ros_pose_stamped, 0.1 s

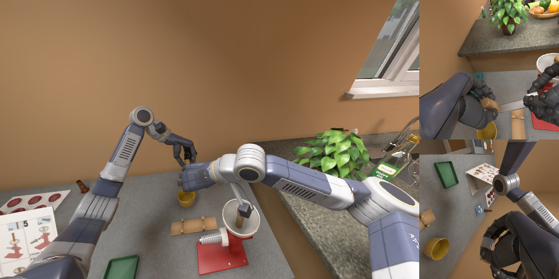R 438 99 343, 60 28 -75, -42 91 0, 16, tips 15 31 124, 21 62 125, 5 63 126, -12 56 122, -28 58 109. L 522 139 347, -31 -21 -93, -65 76 4, 15, tips 15 -31 124, 22 -61 126, 4 -63 125, -13 -56 122, -27 -58 109. Base. Camera 124 10 725, 84 9 -54, 11 -99 0
right_pose: {position: {x: 0.4375, y: 0.0994, z: 0.3429}, orientation: {x: -0.201, y: 0.914, z: 0.076, w: 0.344}}
right_gripper: {position: 0.0165}
right_thumb: {thumb_x: 0.0153, thumb_y: 0.0311, thumb_z: 0.1240}
right_index: {index_x: 0.0212, index_y: 0.0624, index_z: 0.1254}
right_middle: {middle_x: 0.0045, middle_y: 0.0628, middle_z: 0.1256}
right_ring: {ring_x: -0.0122, ring_y: 0.0563, ring_z: 0.1217}
right_little: {little_x: -0.0278, little_y: 0.0577, little_z: 0.1094}
left_pose: {position: {x: 0.5224, y: 0.1386, z: 0.3468}, orientation: {x: 0.344, y: -0.920, z: 0.045, w: 0.183}}
left_gripper: {position: 0.0154}
left_thumb: {thumb_x: 0.0151, thumb_y: -0.0314, thumb_z: 0.1238}
left_index: {index_x: 0.0218, index_y: -0.0608, index_z: 0.1256}
left_middle: {middle_x: 0.0039, middle_y: -0.0628, middle_z: 0.1252}
left_ring: {ring_x: -0.0126, ring_y: -0.0564, ring_z: 0.1216}
left_little: {little_x: -0.0271, little_y: -0.0578, little_z: 0.1094}
base: {forward: 0.0000, left: 0.0000, turn_left: 0.000}

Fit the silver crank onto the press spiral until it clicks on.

right_pose: {position: {x: 0.4372, y: 0.0993, z: 0.3430}, orientation: {x: -0.201, y: 0.914, z: 0.076, w: 0.344}}
right_gripper: {position: 0.0015}
right_thumb: {thumb_x: 0.0178, thumb_y: 0.0551, thumb_z: 0.1146}
right_index: {index_x: 0.0204, index_y: 0.0484, index_z: 0.1205}
right_middle: {middle_x: 0.0048, middle_y: 0.0528, middle_z: 0.1216}
right_ring: {ring_x: -0.0123, ring_y: 0.0562, ring_z: 0.1217}
right_little: {little_x: -0.0276, little_y: 0.0580, little_z: 0.1094}
left_pose: {position: {x: 0.5225, y: 0.1388, z: 0.3470}, orientation: {x: 0.344, y: -0.920, z: 0.045, w: 0.184}}
left_gripper: {position: 0.0176}
left_thumb: {thumb_x: 0.0150, thumb_y: -0.0298, thumb_z: 0.1238}
left_index: {index_x: 0.0218, index_y: -0.0633, index_z: 0.1256}
left_middle: {middle_x: 0.0038, middle_y: -0.0647, middle_z: 0.1253}
left_ring: {ring_x: -0.0126, ring_y: -0.0589, ring_z: 0.1216}
left_little: {little_x: -0.0271, little_y: -0.0603, little_z: 0.1094}
base: {forward: 0.0001, left: -0.0001, turn_left: 0.000}
